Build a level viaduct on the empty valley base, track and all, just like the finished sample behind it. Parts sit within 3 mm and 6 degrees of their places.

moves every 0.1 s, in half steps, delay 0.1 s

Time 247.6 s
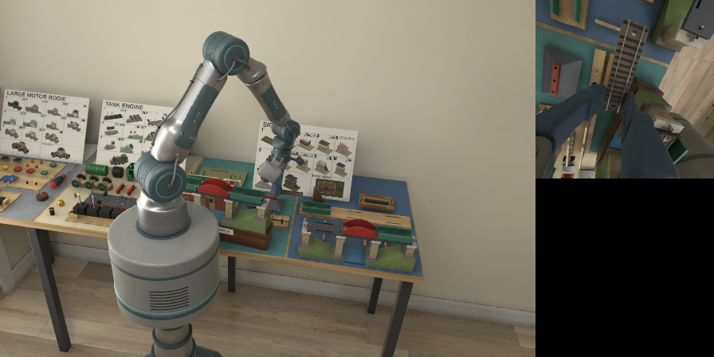C531 R521737604491599490485489402030e474600578

R578506417
R578506417
R576506420
R573506424498502498500
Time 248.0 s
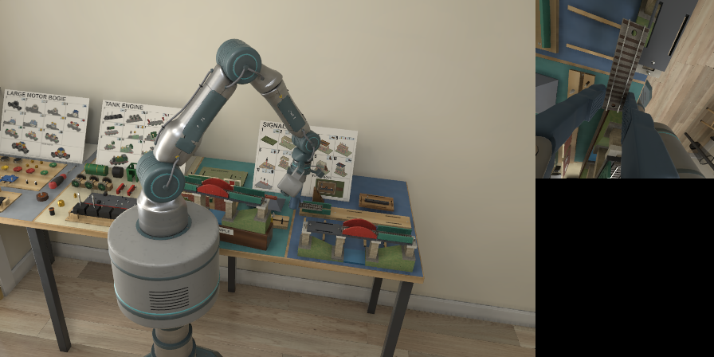C531 R537739587491599490486488402030e484603570

R567506432
R551510447
R534516463
R516516482
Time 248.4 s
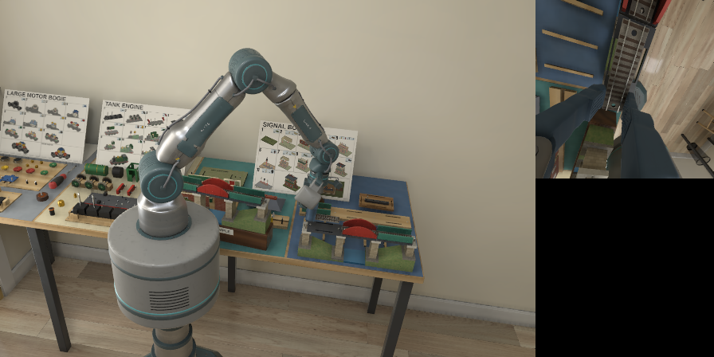C531 R550741574491599489484488402030e492607564

R505512495
R500508500
R498506500
R500504498
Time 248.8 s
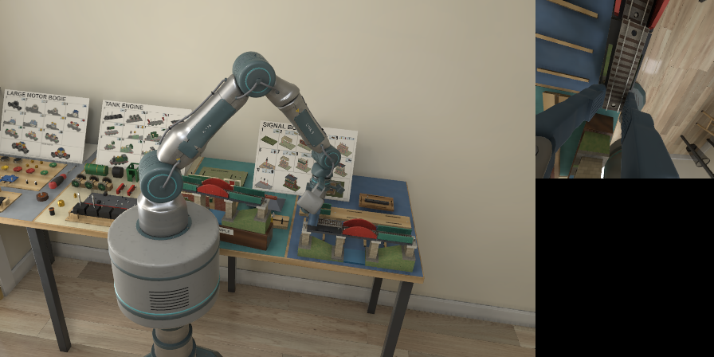C531 R551744572492599489485487402030e494610563

hold
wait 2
R498498500
hold
R498498499
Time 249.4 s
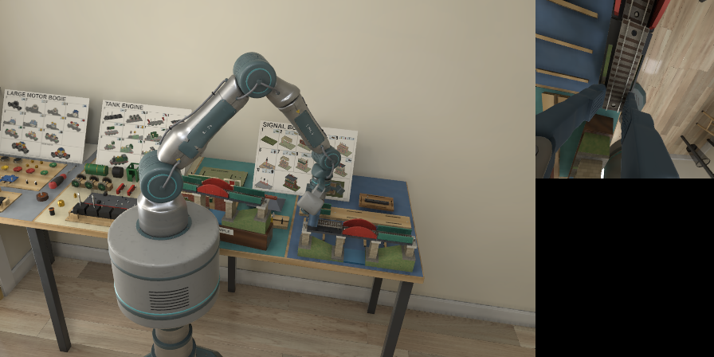C531 R551745573492599489485487402030e495610563

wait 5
R498498500
hold
hold
hold
R500500498
R500504498
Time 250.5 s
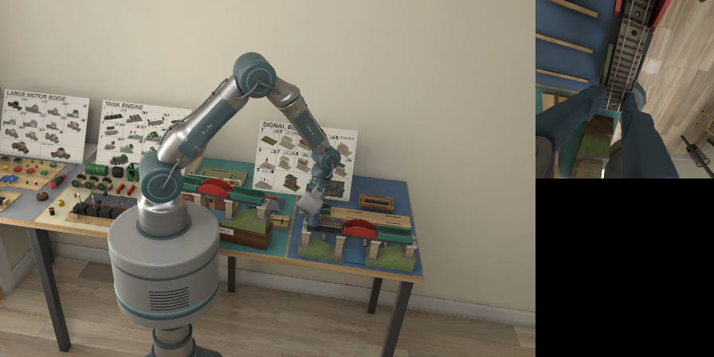C531 R551745573492599489485487402030e495610563

R500506498498498500500
R500506498496498501500
R498506499
R498506499498500499500
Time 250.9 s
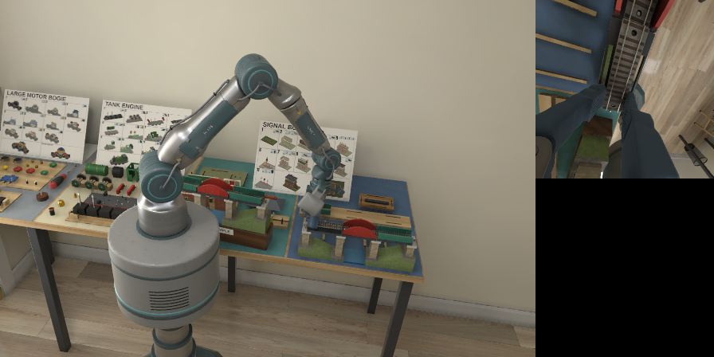C531 R552747573491599487485486402030e496611564

R498504499
hold
hold
hold
R498498499504500499500
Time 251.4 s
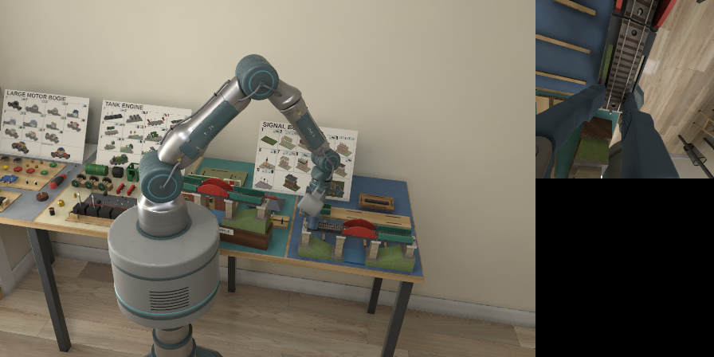C531 R551748573492599486485485402030e497612565

R500496498508500498510
R500496498508500498505
hold
hold
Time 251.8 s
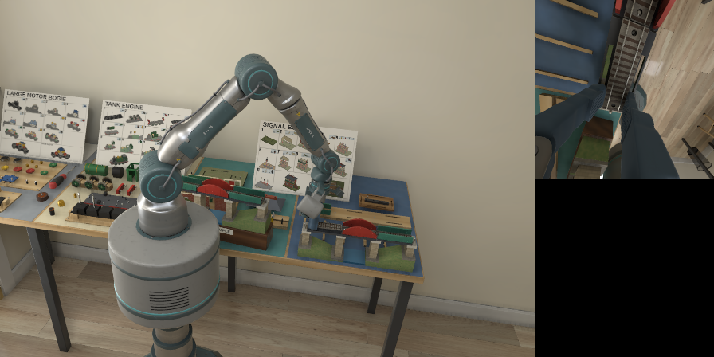C531 R552748572493599490485489402030e496611563

hold
hold
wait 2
R497488497
R497476497
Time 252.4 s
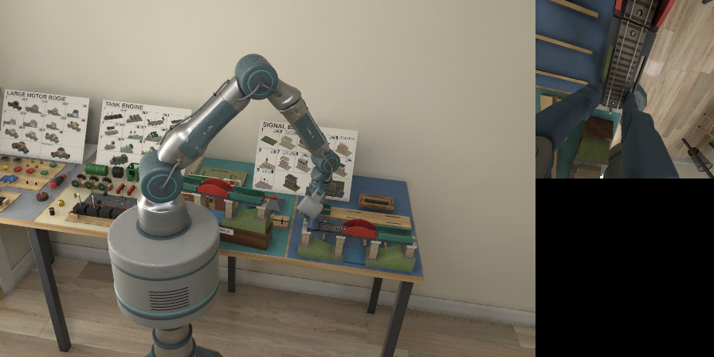C531 R552748573493599490485489402036e496611563

R498462502
R501460514500500500497
R508478535502500500500
R517502558502500500495
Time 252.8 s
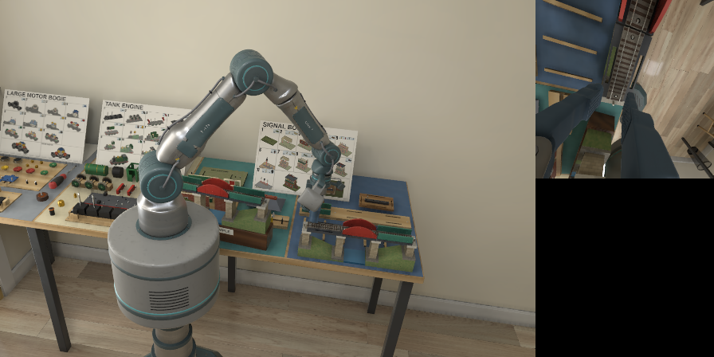C531 R552741574493599490485489402033e493608563

R522522581504500499500
R527530597505500497496
R526532605505500497500
R526532607505500497497
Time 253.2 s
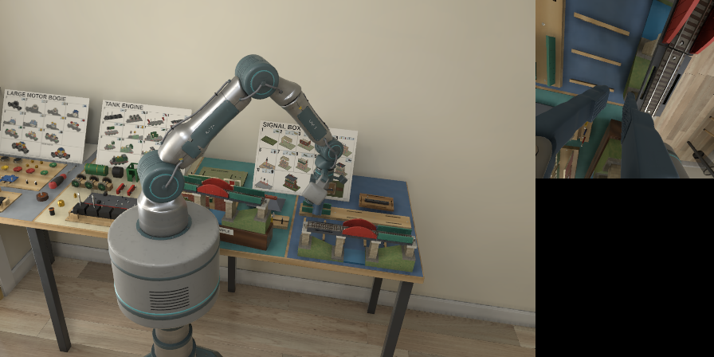C531 R557746592494600493485492401026e496614571

R528532607505500495500
R529532606507498495496
R529532606507498495500
R530532606508500497497
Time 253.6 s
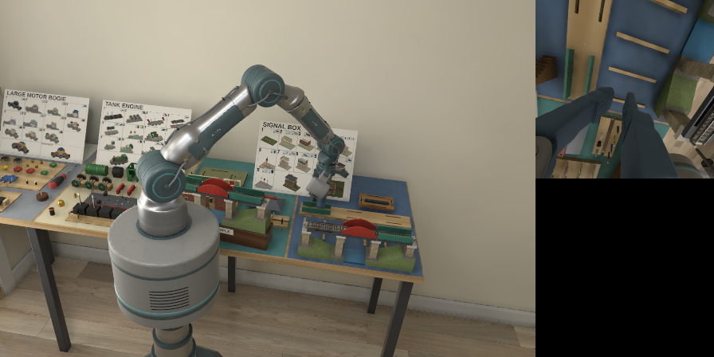C531 R564753616496600496486495401019e501625583

R528530603508500497500
R526530593507500495500
R518530572
R512530549
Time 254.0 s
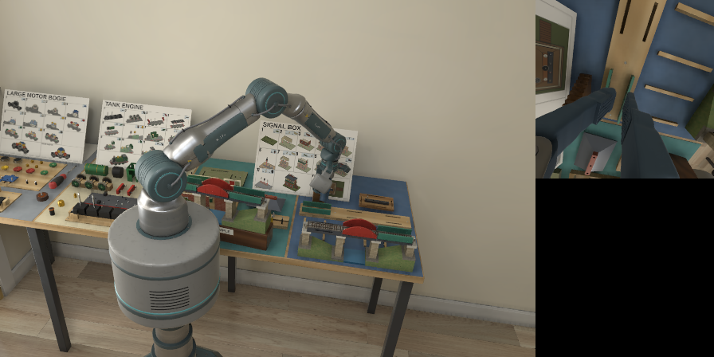C531 R570760637499600499485499401016e504639594

R507524521504500497500
R501516506
R500508498
R498506498
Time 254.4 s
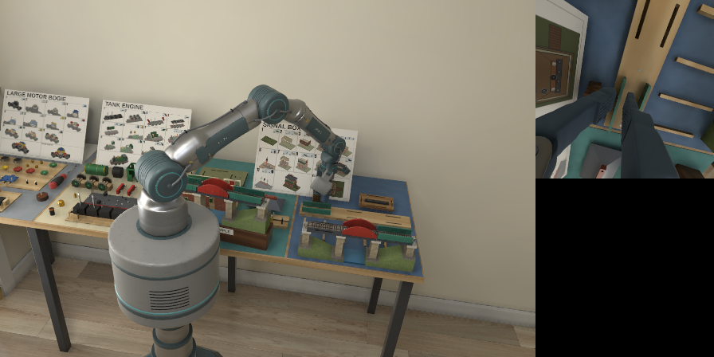C531 R571765641499600500485500401016e506646598

hold
R498500498
hold
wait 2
R502504498
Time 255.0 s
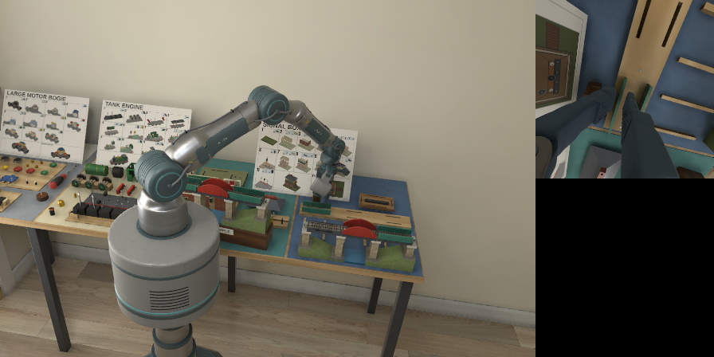C531 R571766641500600500485500401016e506646598

R504512497
R504524499
R502530500
R500528500
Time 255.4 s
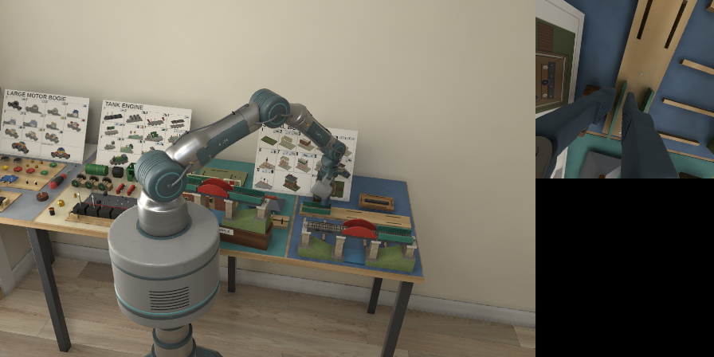C531 R572770642500600500485500401016e507649598

R498518500
R498506500
hold
hold
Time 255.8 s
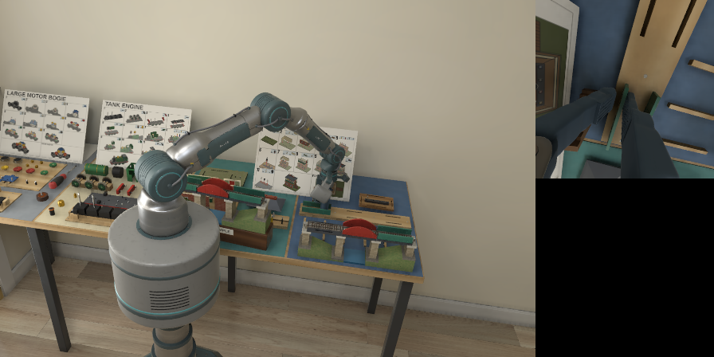C531 R572774642500600500485500401016e508653599

R498496498500500500484
hold
hold
hold
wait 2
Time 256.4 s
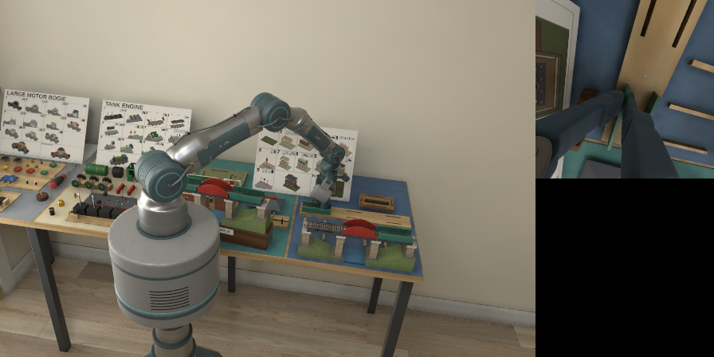C531 R572774642500600500485500401004e508653599

hold
hold
R500488498
R499478496
R498464488
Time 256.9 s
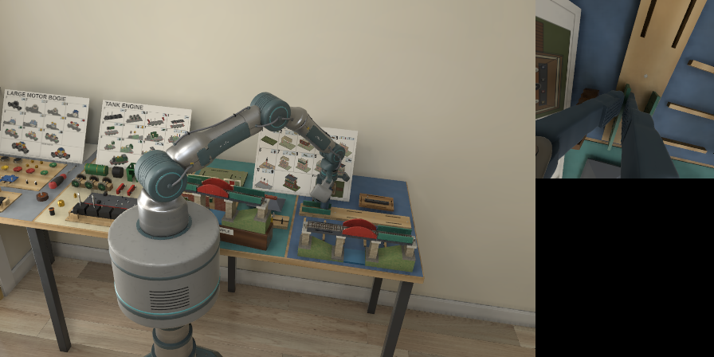C531 R572773642500600500485500401004e508652599

R496456476
R497454452
R495460426498500502500
R496458408
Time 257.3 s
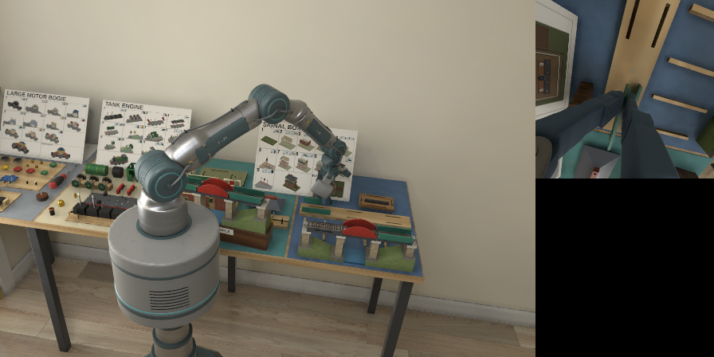C531 R572765635500600500486500401004e507644596

R495456402496500501500
R494454398496500501500
R494454398
R496454395496500501500
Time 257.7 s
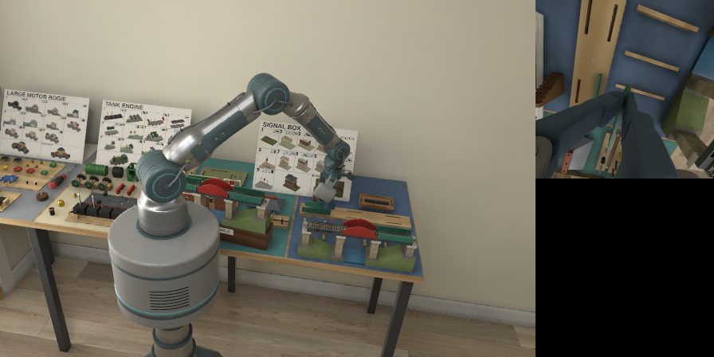C531 R571756615499600499486499401004e505632585

R496454395494500501500
R495454395
R495454397496500503500
R495454397
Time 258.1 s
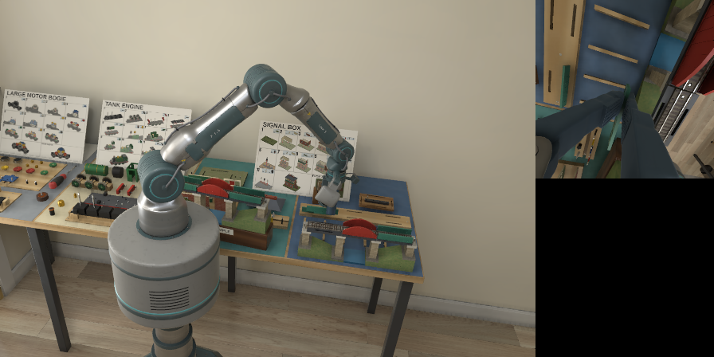C531 R570747593499600497486497401004e503621573

R496456401496500501500
R495464412
R495474426496500501500
R497500446
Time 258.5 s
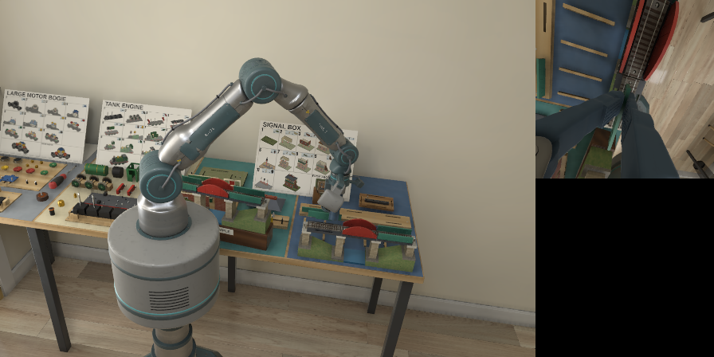C531 R569739573499600496486495401004e499613562

R496522466
R497526484
R499514496
R498506500
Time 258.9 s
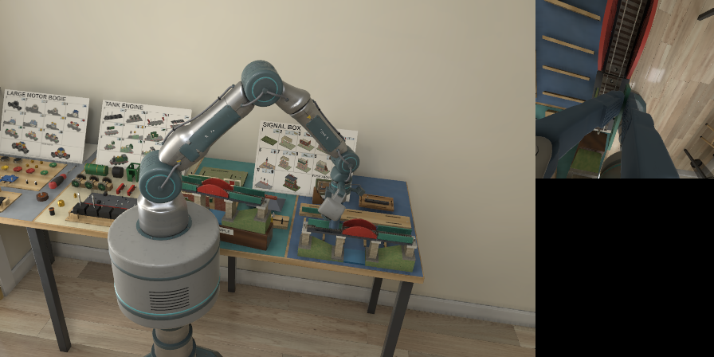C531 R569743567498600495486494401004e500614558

R496506501
R498504498
hold
hold
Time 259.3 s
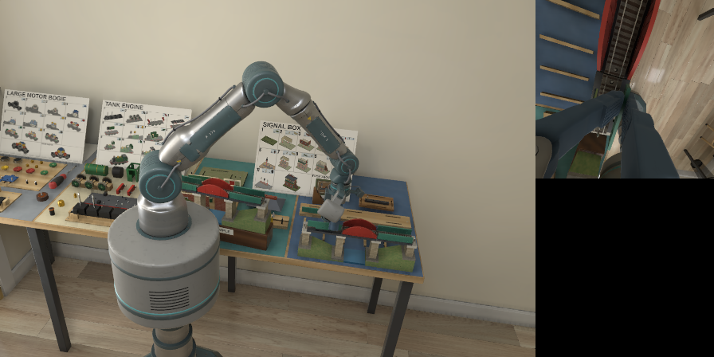C531 R569744567498600494486494401004e501615558

R498498500
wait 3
R500500500
R500504500
R500506500
R498506500
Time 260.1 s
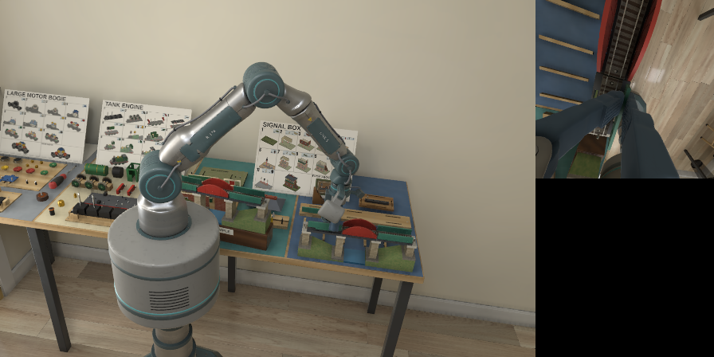C531 R569745567498600494486494401004e501615559

R498506500
R498508500
R498506498
R498506498
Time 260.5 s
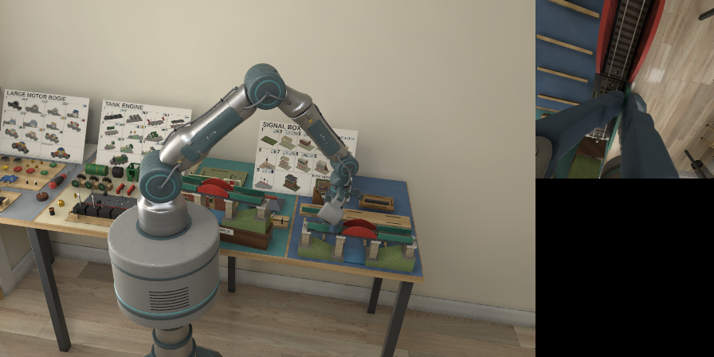C531 R569747568498600494486494401004e502616559

hold
hold
R498498500500500500510
R498498500500500500509
hold
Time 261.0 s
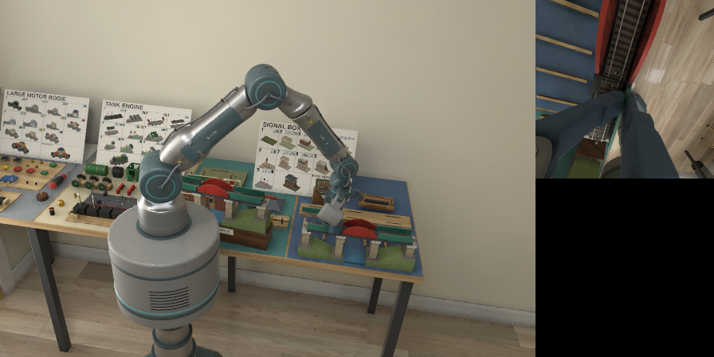C531 R569748567498600494486494401004e503617559

hold
R500498498
hold
R498498498
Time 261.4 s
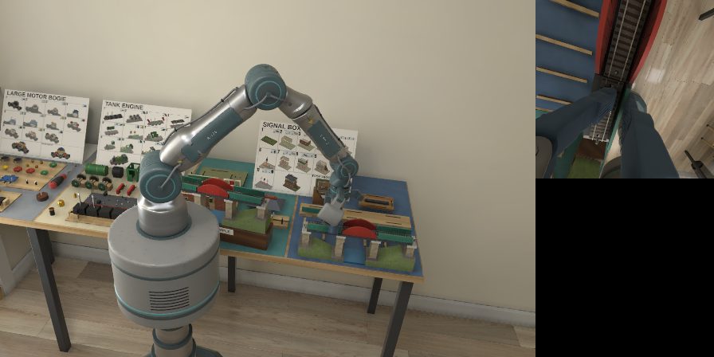C531 R569748568498600494486494401015e503617559

hold
hold
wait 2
R497488496
R497478494
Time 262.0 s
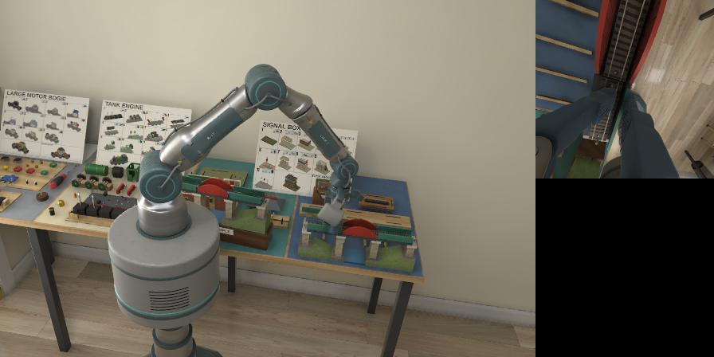C531 R569748567498600494486494401015e503617559

R497460496500504500500
R499450506500512500500
R497462525500534498500
R493486543501556496500
